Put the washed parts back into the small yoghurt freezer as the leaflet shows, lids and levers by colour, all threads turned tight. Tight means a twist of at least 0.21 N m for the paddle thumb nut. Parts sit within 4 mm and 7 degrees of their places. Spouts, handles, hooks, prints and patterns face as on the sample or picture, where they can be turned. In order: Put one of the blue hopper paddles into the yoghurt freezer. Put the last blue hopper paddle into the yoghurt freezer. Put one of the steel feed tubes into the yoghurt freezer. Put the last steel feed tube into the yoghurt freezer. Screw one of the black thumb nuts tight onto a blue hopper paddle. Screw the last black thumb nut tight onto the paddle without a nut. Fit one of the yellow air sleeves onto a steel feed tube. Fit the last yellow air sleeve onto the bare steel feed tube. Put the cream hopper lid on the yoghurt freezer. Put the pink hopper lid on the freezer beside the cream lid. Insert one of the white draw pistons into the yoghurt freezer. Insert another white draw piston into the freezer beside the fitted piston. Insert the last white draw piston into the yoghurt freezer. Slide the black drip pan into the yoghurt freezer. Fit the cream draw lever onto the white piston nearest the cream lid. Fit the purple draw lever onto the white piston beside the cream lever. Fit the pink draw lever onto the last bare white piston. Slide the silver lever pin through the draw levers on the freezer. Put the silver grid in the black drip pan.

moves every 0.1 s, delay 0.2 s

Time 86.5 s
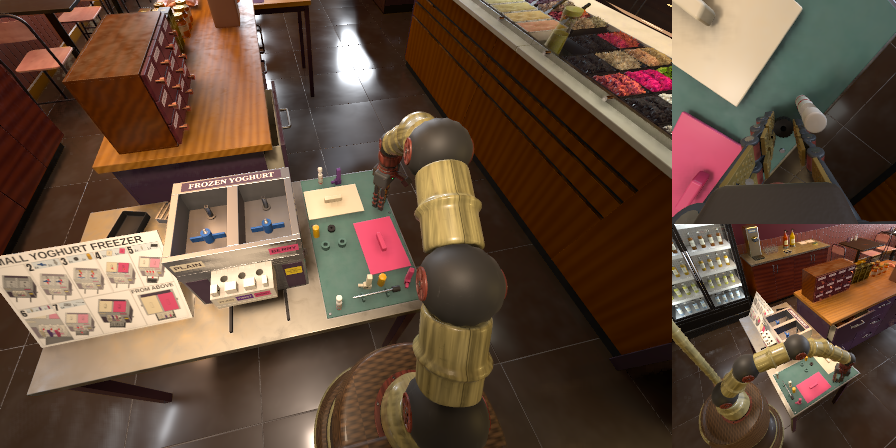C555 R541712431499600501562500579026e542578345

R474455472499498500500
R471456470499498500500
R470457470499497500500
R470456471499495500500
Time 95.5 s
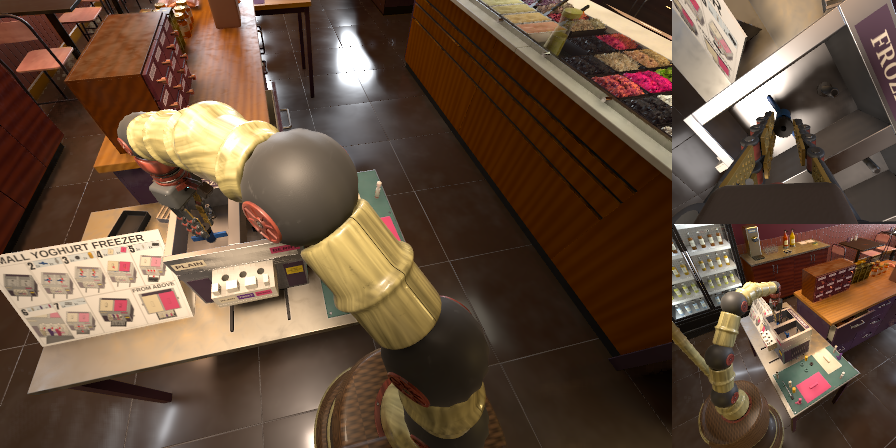C554 R412651359499600500547500588026e492550298

R500502499500546500500
R500502500501546500500
R500502500501546500500
R500502500500546500500
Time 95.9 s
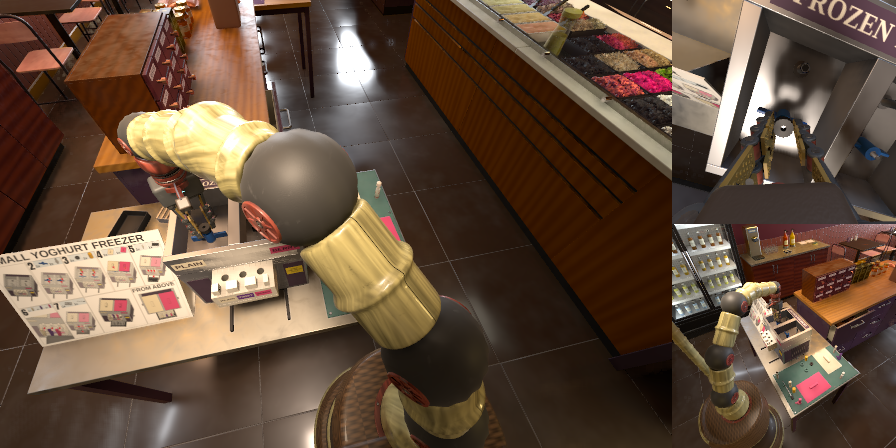C554 R412651359499600500590501543026e492550298

R500502500500546500500
R500502500501546500500
R500501500501546500500
R500501500501546500500
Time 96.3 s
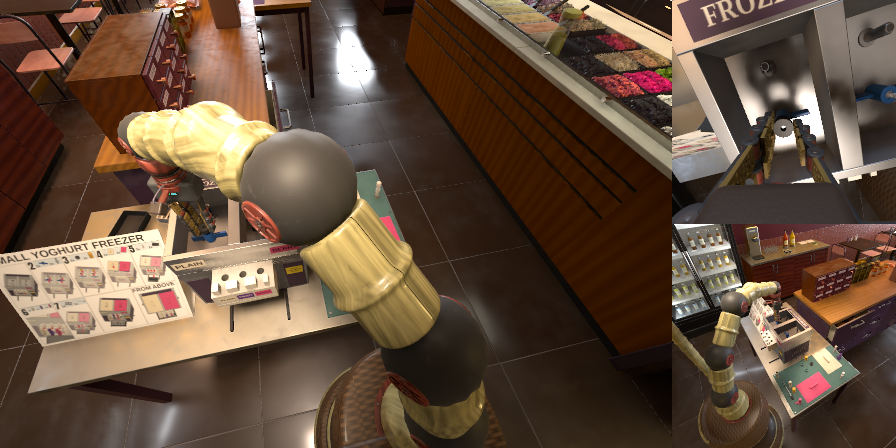C554 R412651359499600500598500482026e492550298

R500501500500546500500
R500501500500546500500
R500501500500546500500
R500501500501546500500
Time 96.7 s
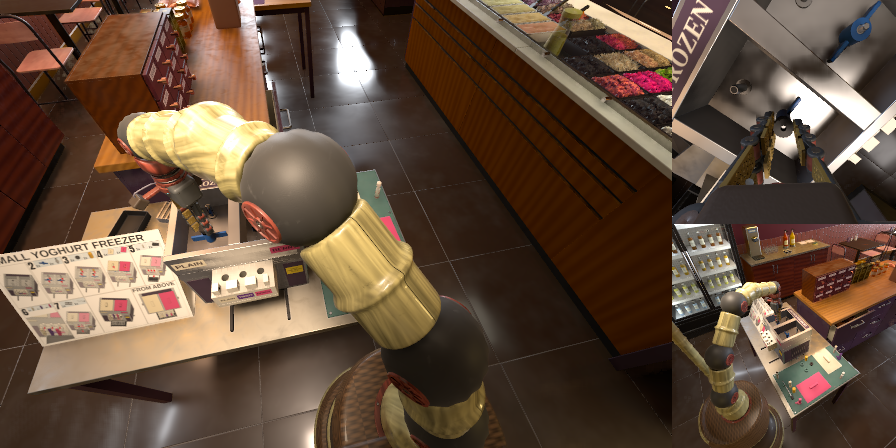C554 R412651359500600500568500427026e492550298

R500501501501546500500
R500501501500546500500
R500502501500546501500
R500501501501546500500
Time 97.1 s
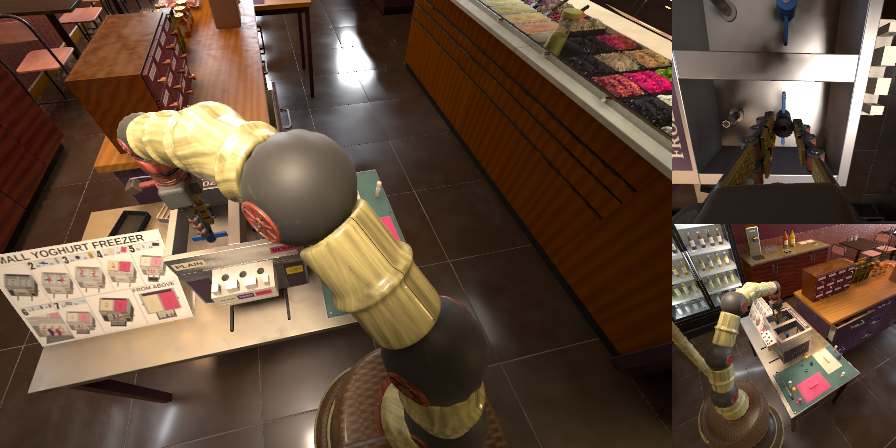C554 R412651359500600500512500401026e492550298

R500501501501535500500
R500501501501518500500
hold
hold
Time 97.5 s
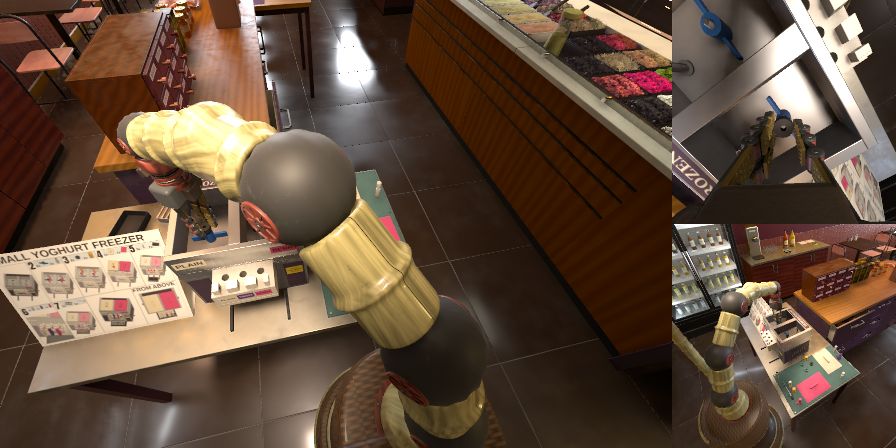C554 R412651359500600499459499409026e492551298

R501498499500500500510
hold
hold
hold
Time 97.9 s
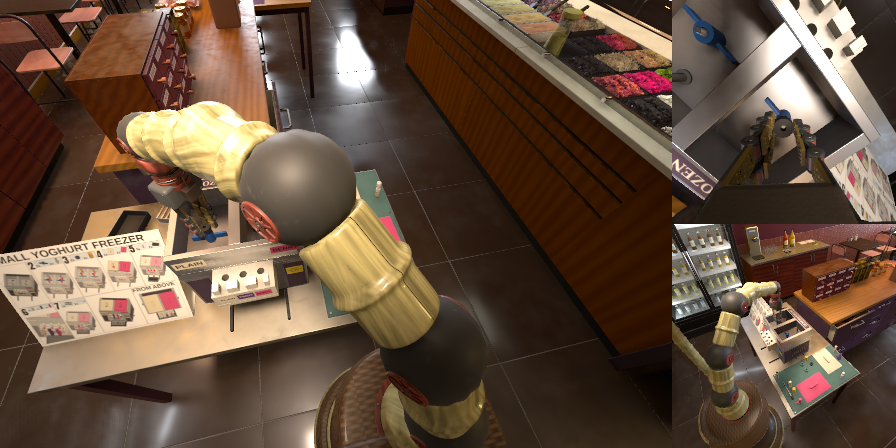C554 R413651359500600499458499409026e492550298

hold
R502498499
hold
R502499500500486501500
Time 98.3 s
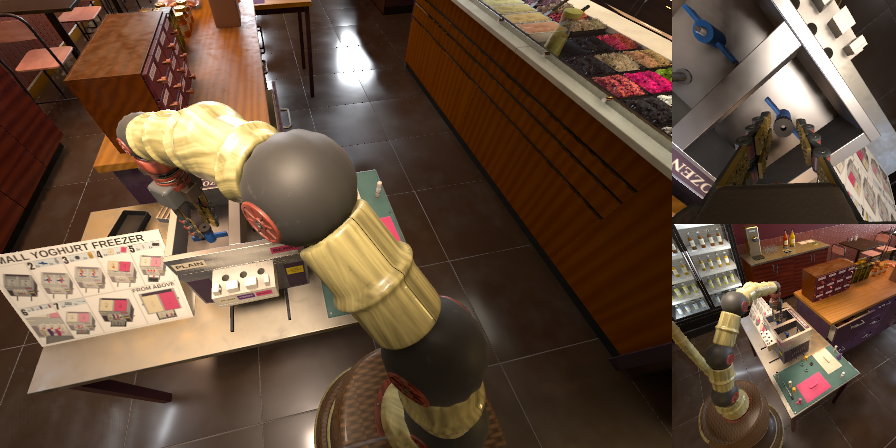C555 R413651358500600499458499409036e492550297

R501500501500463501500
R501500500500446501500
R501499499501441500500
R501498499500441500500
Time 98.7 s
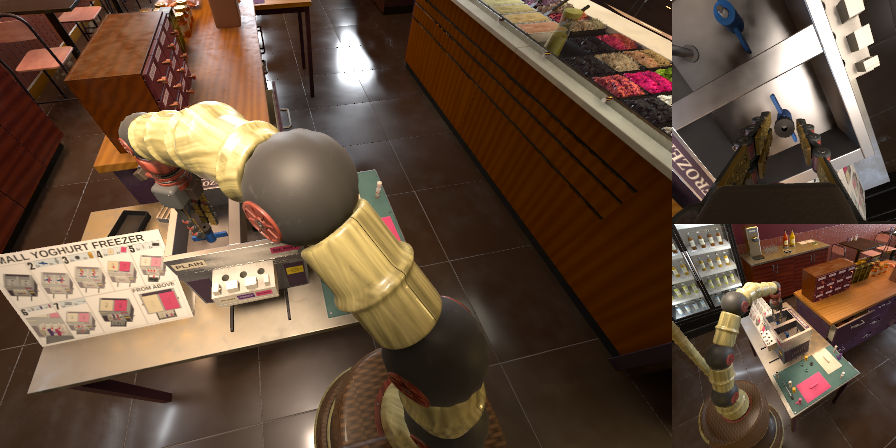C555 R413652359499600499499499400036e492550297

R501498499500440500500
R502498500500440500500
R502498499500440500500
R501498499500440500500
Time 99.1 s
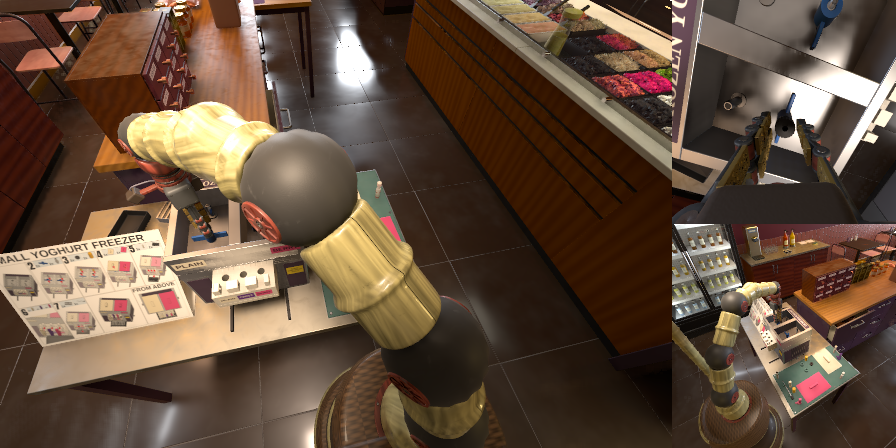C555 R413652359500600500573500432036e493550297

R501498499500440500500
R501498499500440500500
R502498499500440500500
R502498499500440500500
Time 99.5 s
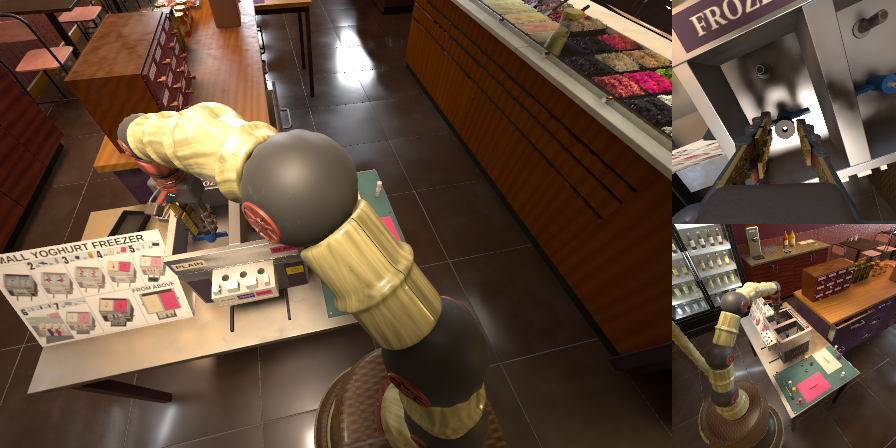C555 R413652359500600500600500508036e493550297

R501498499500440500500
R501498499500440500500
R501498499500440500500
R502498500500440500500
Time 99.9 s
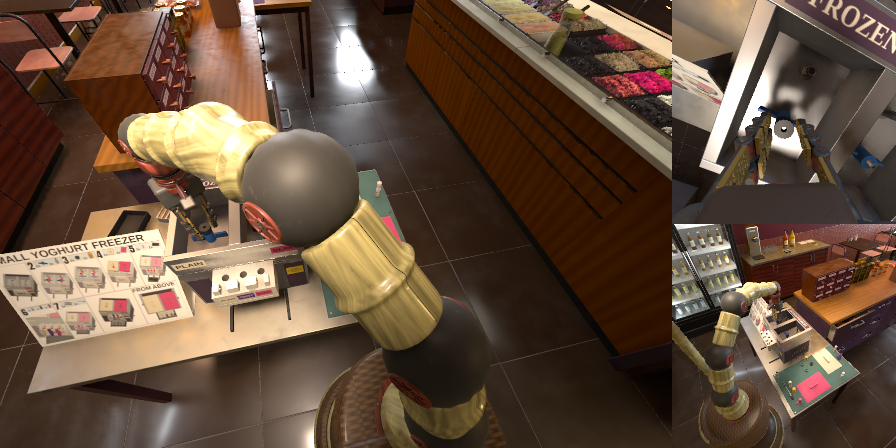C555 R412652359499600500561500579036e493550297

R501497500500441500500
R501498499500441500500
R501498499500440500500
R502498499500440500500
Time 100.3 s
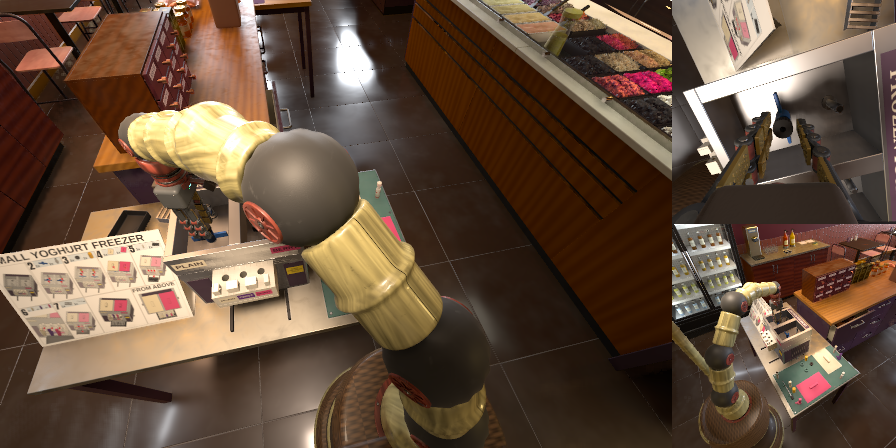C555 R412652359499600500483500599036e493550297

R501497499500440500500
R501498499500440500500
R501498499500440500500
R502498499500440500500
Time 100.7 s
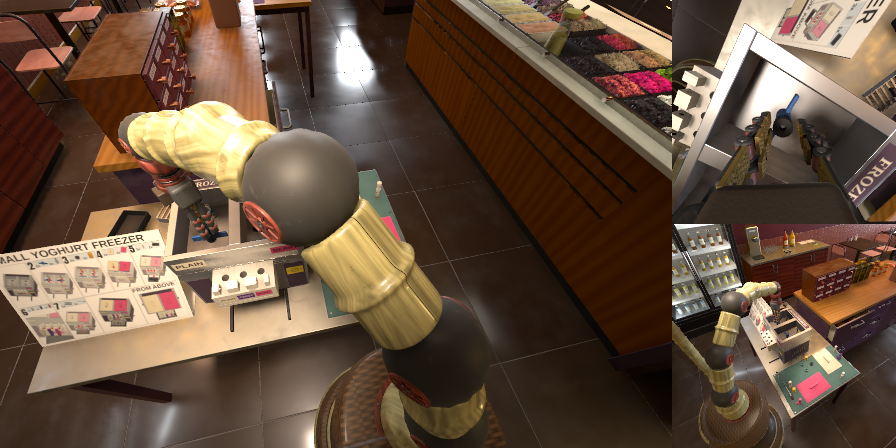C555 R412652359499600500416499554036e493550297

R502497499500440501500
R501498499500440501500
R501498499500441500500
R501498499500455500500
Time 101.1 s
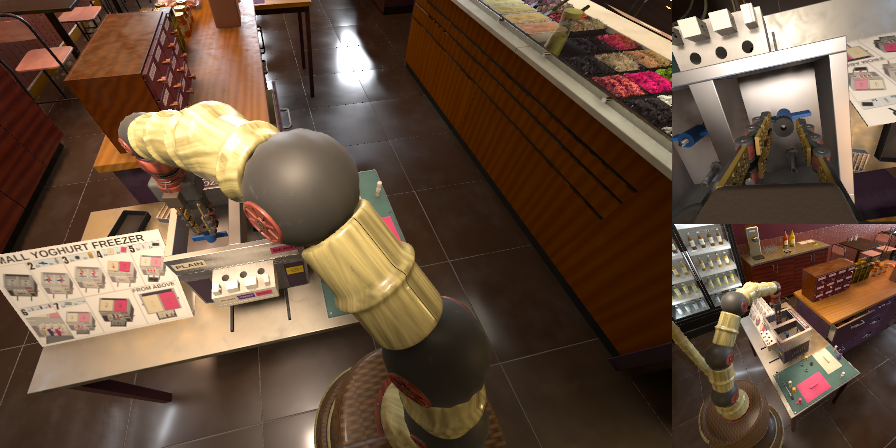C555 R413651359499600500404499474036e493550297

R501498499500477500500
hold
hold
R501498499500500500500
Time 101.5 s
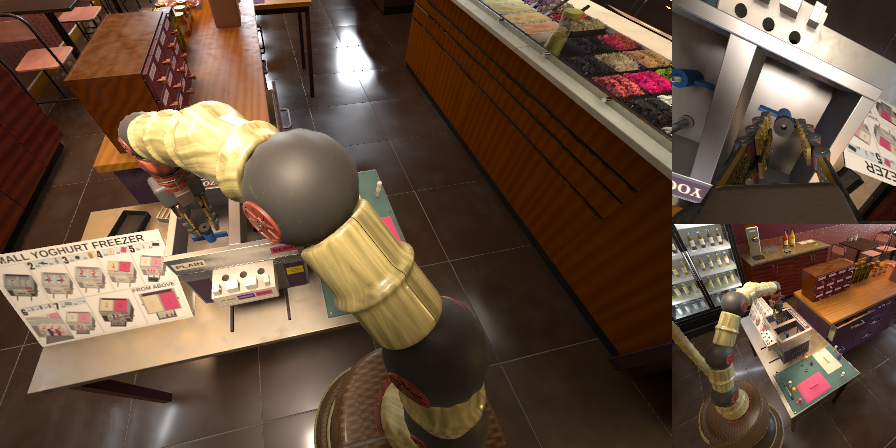C555 R413651359499600500422499437036e493550297

hold
R501498499500500500464
hold
hold
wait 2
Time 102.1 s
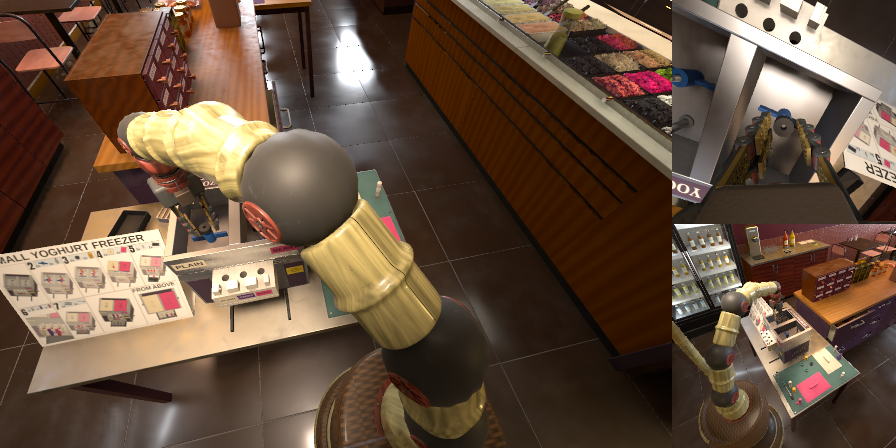C555 R412651359499600500422499437036e492550297

hold
hold
hold
hold
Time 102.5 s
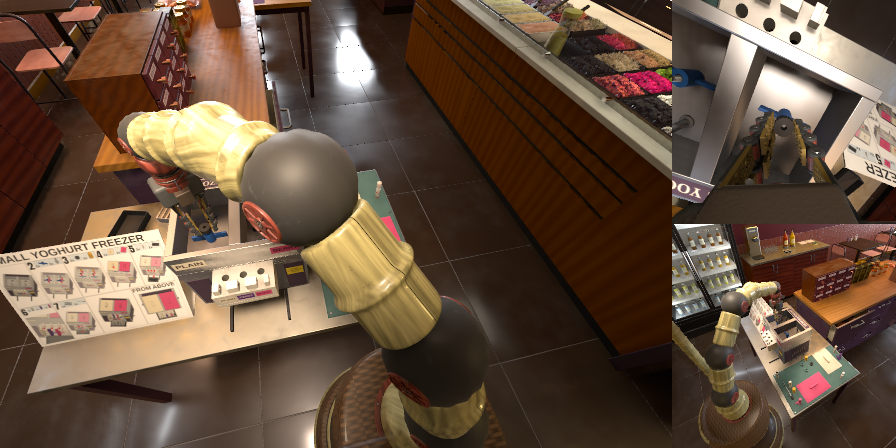C555 R412651359499600500422499437027e492550297

hold
R501498499500505500500
R501498499500525500500
R501498499500546500500
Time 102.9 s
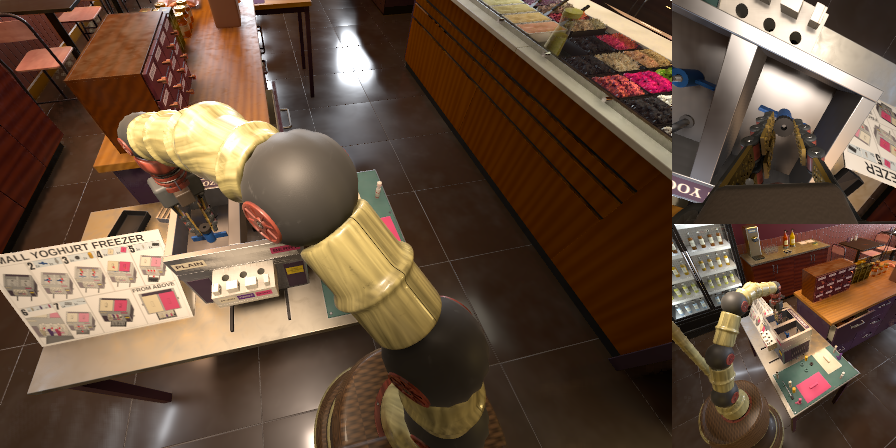C555 R412651359500600500421499439027e492550297

R501498499501558500500
R501498499501560500500
R501498499500560500500
R501498499500560500500
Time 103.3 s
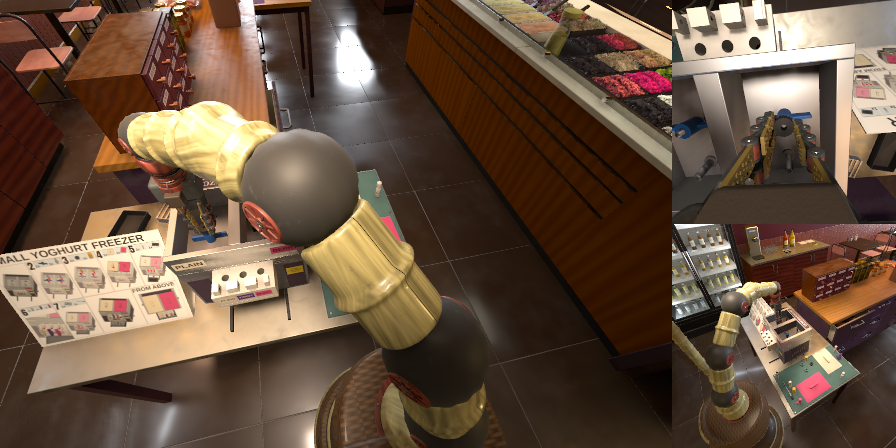C555 R413652359499600500400499505027e492550297

R500498499500561500500
R500498499500561500500
R500498499500560501500
R500497500501560501500
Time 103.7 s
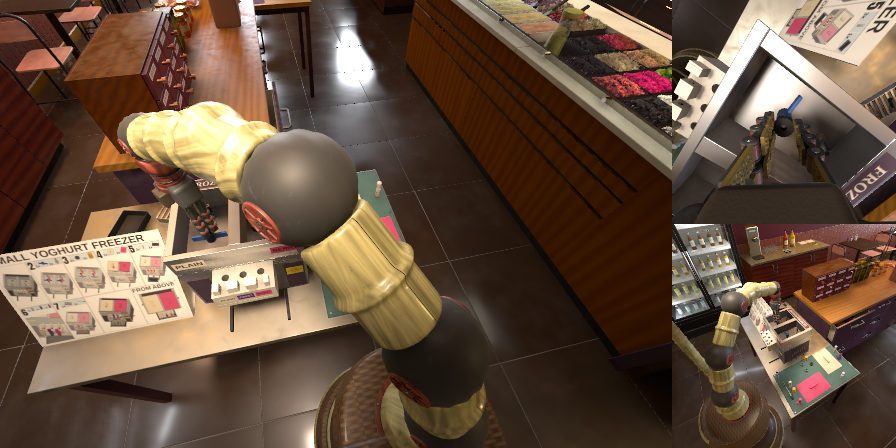C555 R413652359500600500437500577026e492550297

R500497500501560500500
R500497500501561500500
R500497500501561501500
R500497500501560501500
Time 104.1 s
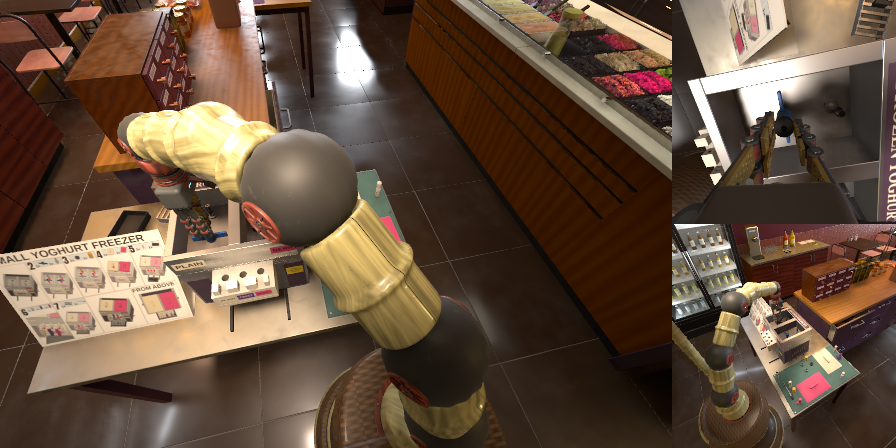C555 R413652359500600499515501599026e492550297

R500497500501560500500
R500497500501560500500
R500497500501560500500
R500497501501560500500
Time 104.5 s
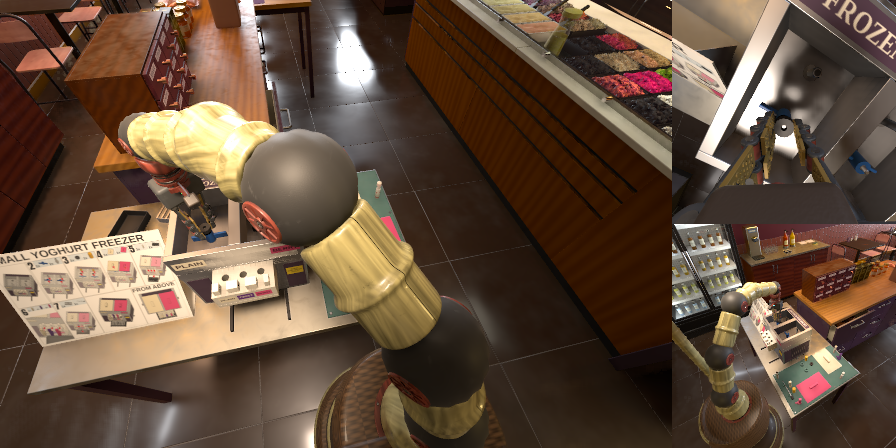C555 R413652359499600499583501556026e492550297

R500497501501561500500
R500497501501561500500
R501497501501560499500
R501497501500560499500
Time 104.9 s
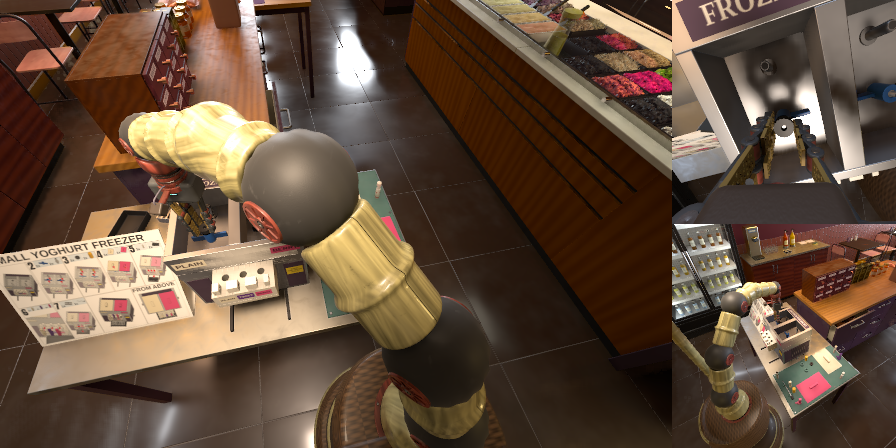C554 R412652359499600499594501466026e492550298

R501497500500560500500
R501497500500560500500
R501497500500560500500
R501497500500560500500
